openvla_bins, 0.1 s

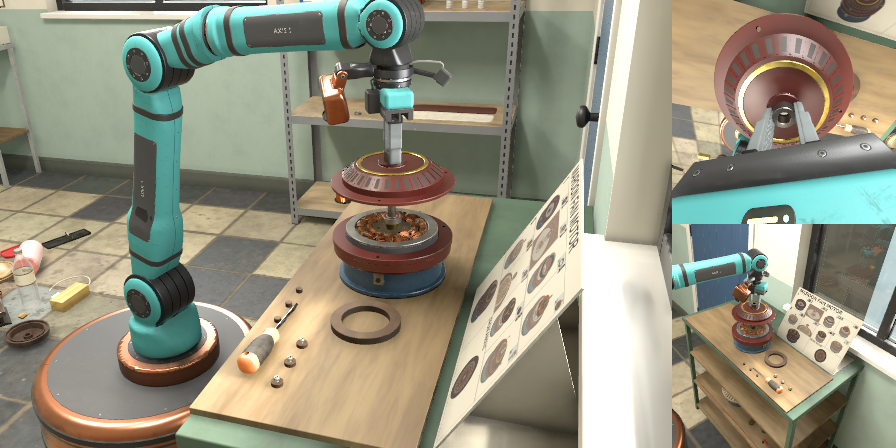R 99 -123 1162, 4 91 42, 14 41 -90, 28. Base. Camera 620, -4 -91 -41

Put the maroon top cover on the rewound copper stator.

128 134 131 129 130 129 2 128 128 128
